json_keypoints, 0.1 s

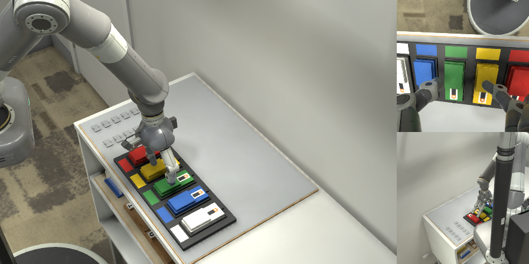R 483 -102 87, 3 -10 -99, -29 95 -11, 75, tips 0 -50 176, 30 124 157, 0 48 178, -30 125 157. Base. Camera 299 -1163 1248, 19 70 -69, 96 -29 -2
{"arm": {"points": [479.5, -89.9, 205.9, 496.9, -147.5, 91.7, 469.4, -57.0, 81.4], "thumb": [0.0, -50.2, 176.0], "index": [30.3, 124.4, 157.2], "middle": [0.0, 48.3, 178.2], "ring": [-30.3, 124.6, 157.2]}, "base": [0.0, 0.0, 0.000]}

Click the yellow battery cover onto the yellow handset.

{"arm": {"points": [475.1, -92.0, 214.9, 492.7, -150.5, 100.2, 463.9, -55.5, 90.7], "thumb": [0.0, -54.2, 176.0], "index": [30.3, 123.7, 157.2], "middle": [0.0, 52.3, 178.2], "ring": [-30.3, 124.5, 157.3]}, "base": [-0.1, 0.0, 0.000]}
